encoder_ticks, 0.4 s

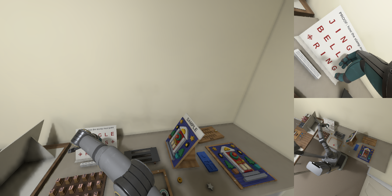R joints -51 41 -7 59 -30 60 52, 512 362 119, 0 -14 -99, 100 3 0, 23, tips 13 22 104, 20 57 105, 6 57 105. Torso joints 413. Base. Camera 31 144 642, 91 -15 -39, -17 -99 0
1470,2515,1969,2723,1710,2734,2642,23,13,22,104,20,57,105,6,57,105,413,0,0,2048

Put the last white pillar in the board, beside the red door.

1462,2544,2034,2710,1677,2699,2768,23,14,21,104,20,57,105,6,57,105,414,0,0,2048
